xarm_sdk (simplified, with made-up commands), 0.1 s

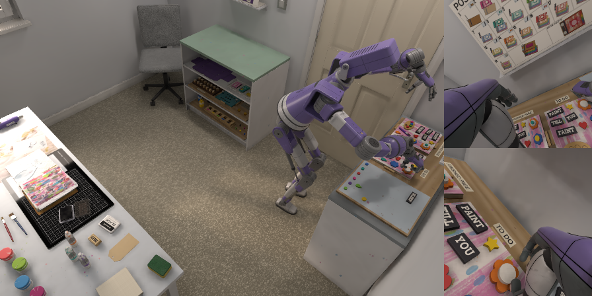R 605 -48 57, 0 0 -100, 98 18 0, 20, tips 17 22 106, 17 71 108, 7 43 74, -10 40 66. L 477 163 398, 0 0 -100, -100 0 0, 96, tips 15 12 123, 21 -106 124, 4 -106 125, -13 -107 122. Base. Camera 321 -1618 1440, -37 59 -72, 84 54 1
right.set_servo_cartesian([605.1, -48.2, 57.1, -179.9, 0.2, 100.5])
right.set_gripper_position(177)
right.move_thumb(16.8, 22.1, 106.3)
right.move_index(16.8, 70.8, 107.6)
right.move_middle(6.7, 43.3, 73.7)
right.move_ring(-9.7, 40.0, 65.5)
left.set_servo_cartesian([477.2, 162.7, 398.0, 180.0, 0.1, -89.9])
left.set_gripper_position(850)
left.move_thumb(15.1, 12.0, 123.1)
left.move_index(21.1, -105.7, 124.2)
left.move_middle(4.0, -106.2, 125.3)
left.move_ring(-12.5, -106.9, 121.5)
base.move(0.0, 0.0, 0.0)

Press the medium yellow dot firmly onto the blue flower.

right.set_servo_cartesian([583.0, -91.8, 67.1, -179.9, 0.1, 100.4])
right.set_gripper_position(155)
right.move_thumb(16.8, 23.1, 106.3)
right.move_index(16.8, 69.8, 107.6)
right.move_middle(5.7, 43.3, 74.7)
right.move_ring(-9.7, 40.0, 66.5)
left.set_servo_cartesian([476.6, 161.9, 398.8, 180.0, 0.1, -89.9])
base.move(0.0, 0.1, 0.0)
